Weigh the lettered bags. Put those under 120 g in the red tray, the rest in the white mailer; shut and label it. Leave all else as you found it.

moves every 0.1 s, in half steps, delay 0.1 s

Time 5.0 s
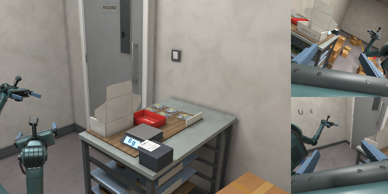C519 R402609460467506594592481534110e409680406 L340621584588507453455481413110e271671561

hold
R500496500 L500496500
R500488500e500488500 L500488500e500488500
R500476500e498474501 L500474500e500474500
R500464500e498464501 L500462500e500462500
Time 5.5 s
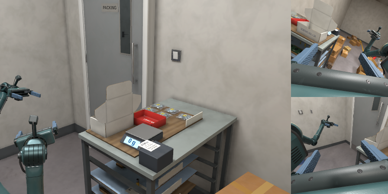C519 R402607460467506594592481534110e409678406 L340619584588507453455481413110e271670561

R500454500e503454498 L500454500e501456502
R500448500e510448497 L500448500e500452504
R500452500e506452499 L500452500e499456503
R500456500e500458500 L500458500e500458500
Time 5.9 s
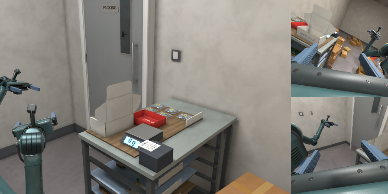C519 R402597460467507594592481534110e410669406 L340609584588507453455482413110e271661562

R500458500e498460501 L500460500e499460498
R500458500e498460501 L500460500e500460500
R500458500e500458500 L500458500e500458500
R500458500e500458500 L500458500e500458500
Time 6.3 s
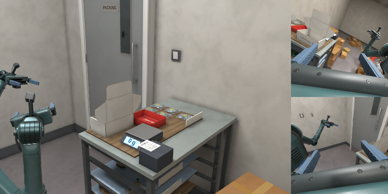C519 R402588460467506594592481534110e410660406 L340600584588507453455481413110e271651562

R500458500e500458500 L500458500e500458500
R500460500e498460501 L500460500e500458500
R500458500e500458500 L500458500e500458500
R500460500e500460500 L500458500e500460500
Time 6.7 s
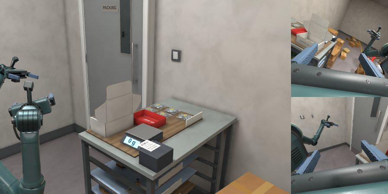C519 R402579460467506594592481534110e410651406 L340591584588507453455481413110e271642562

R500460500e498460501 L500460500e500460500
R500460500e498460501 L500460500e499460498
R500464500e496462500 L500464500e501462497
R500472500e488470503 L500472500e499466494
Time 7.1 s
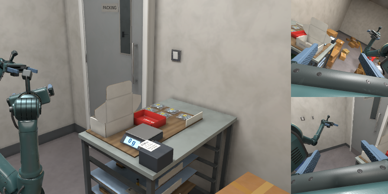C519 R402570460467506594592481534110e410642406 L340582584588507453455481413110e271634562

R500484500e489484504 L500486500e499480494
hold
hold
hold
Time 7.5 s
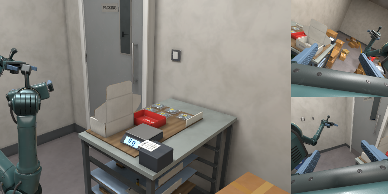C519 R402568460467506594592481534110e408638406 L340580584588507453455481413110e271629561

hold
hold
R518506515488504503500 L505506501500496516500
R539512531475510505500 L510514506502492531500
R550510534468514505500 L511516507503490537500
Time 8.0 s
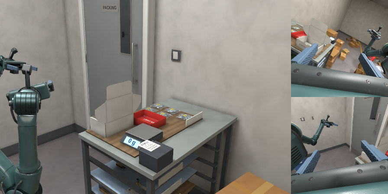C519 R404568461468509594593482534110e410637405 L341580584588511454457479412110e270628562

R552506530468514505500 L511518507503490537500
R552506530468514505500 L510518506503490537500
R549510532468516505500 L508518507505488536500
R545514534467518503500 L507518505507488535500
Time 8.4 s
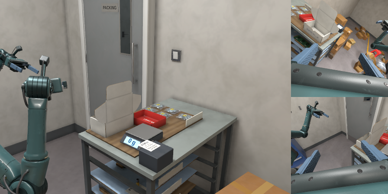C519 R414570468476530592596493528110e418625397 L343584586585536461470471409110e266620567

R543520538469518502500 L507518505508486534500
R539524540469518502500 L507518505510486533500
R535526540469518502500 L507518505512484532500
R533528541470520501500 L507518505514482531500e488456516
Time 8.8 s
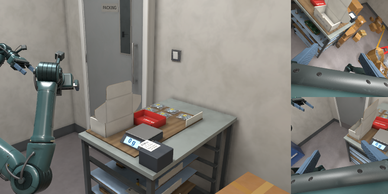C519 R423574476486551585599501516110e425610392 L345588587575559472487471405110e264611571

R530532543470522501500 L506518503515480530500e490456515
R526536545472522500500 L507518505514480529500
R524538549472522500500 L507518505515478526500
R523542551474524499500 L507520505515474521500e498470508
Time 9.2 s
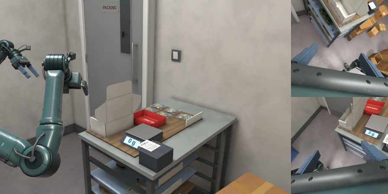C519 R430580485497569572600504500110e431601398 L346592588563577489507481402110e263603574

R522544554474526499500 L505520504517472520500e492470507
R521550555477526500500e512488560 L502522503516470516500e503482505
R522552557479526500500e510484552 L504520502514472513500
R521546552484524500500 L504514502509482508500
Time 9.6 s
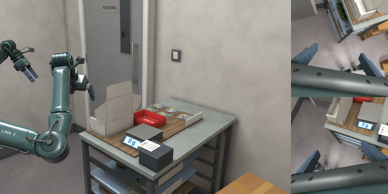C519 R435590497509582557598502481110e434598411 L347596589550586510529495404110e263598576

R520532542490518499500 L501504502504494502500
R511518523495510499500 L500500500
hold
hold
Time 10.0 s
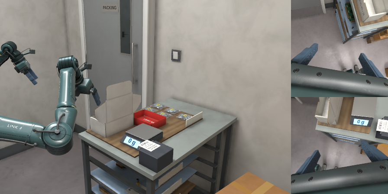C519 R438598505516587547595500468110e435596420 L348598589546587518536500407110e265598576

hold
hold
B500501499
B501502497
B502504496
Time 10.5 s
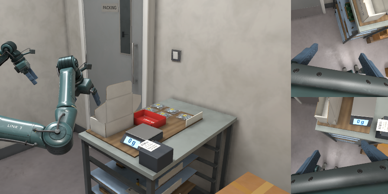C519 R438598505516586547595500468110e435596420 L348598589546587518536500407110e265598576

R501500502 B502506494
B502508492
B503510490
B504512488
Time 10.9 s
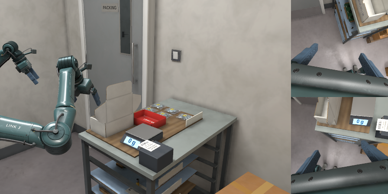C519 R438598505517586547594500466110e434596420 L349598591546587517534500406110e266598579

B505513486
B505515484
B505516483
B506518482
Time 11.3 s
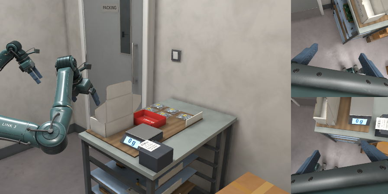C519 R438598506519586546593500462110e430596421 L352598595547587515531500405110e269598586

B507519480
B508521477
B508523476
B508524475
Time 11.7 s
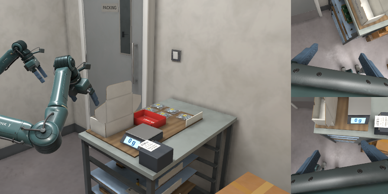C519 R438598506522586545590500457110e424596421 L357598600548587512525500403110e273598596

B509526473
B510527471
B510528470
B511529469
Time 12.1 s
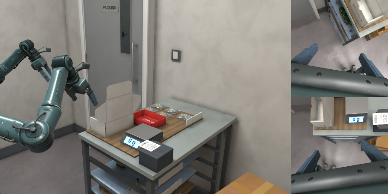C519 R437598506525586543587500450110e417596423 L364598606549587508517500401110e280598609

B511531468
B512532466
B512533465
B512534464
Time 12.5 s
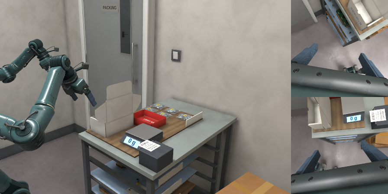C519 R436598507529586541581500442110e408596426 L373598613549587503508500400110e290598624

B512535463
B513536462
B514537462
B514537461
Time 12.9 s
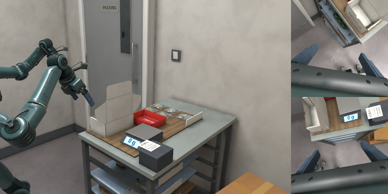C519 R435597507534586537575500433110e399596430 L385598620549587498497500400110e303598640

B514538460
B514538459
B515540458
B515540458
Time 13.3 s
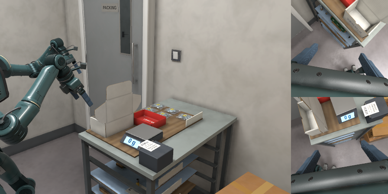C519 R435598508538586533566500425110e389596436 L398598626549587492485500401110e319598656

B515540457
B515540457
B515541457
B515541457
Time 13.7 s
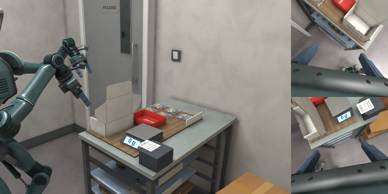C519 R434598509542586528556500417110e380596443 L412598630547587486472500404110e338598670

B515541456
B515541456
B516542456
B515541457
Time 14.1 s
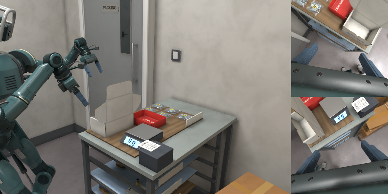C519 R433598510545586522545500410110e371596452 L428598633545587480460500408110e360598682

B515541457
B515540457
B515541457
B515540457
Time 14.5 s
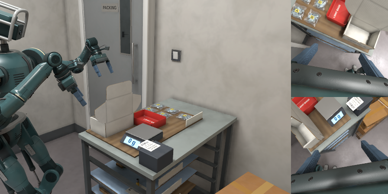C519 R433597511548586516533500406110e363596461 L443598634542587474448500414110e382598692

B515540458
B515539459
B514538459
B514537460
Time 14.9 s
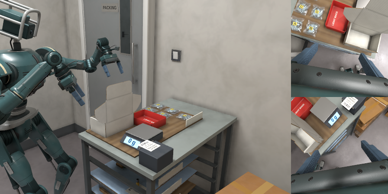C519 R433598512549586510521500402110e358596472 L458598633539587469438500421110e405598698

B513537461
B513536462
B513535463
B513534464
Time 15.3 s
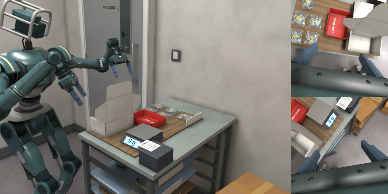C519 R432598513550586504509500400110e353596482 L472598630535587465429500429110e427598701

B512533465
B511532466
B511531467
B511530469
